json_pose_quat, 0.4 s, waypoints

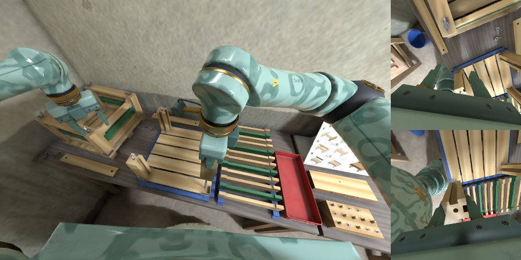R 290 -28 1125, -1 0 -100, 99 -17 -1, 44. L 409 382 1082, 0 0 -100, 66 -75 0, 66. Base. Camera 122 4 1435, 64 3 -77, 5 -100 0
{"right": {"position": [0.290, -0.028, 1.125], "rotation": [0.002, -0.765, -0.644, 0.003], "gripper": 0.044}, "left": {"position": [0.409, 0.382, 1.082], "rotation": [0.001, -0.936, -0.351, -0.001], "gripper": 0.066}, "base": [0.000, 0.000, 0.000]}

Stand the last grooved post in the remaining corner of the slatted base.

{"right": {"position": [0.290, -0.028, 1.016], "gripper": 0.034}}
